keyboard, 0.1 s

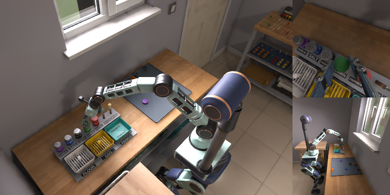R -337 1212 845, -44 90 2, 6 0 100, 43. Base. Camera 1364, 3 76 65, 100 -4 0

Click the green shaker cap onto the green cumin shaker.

> f2 x10
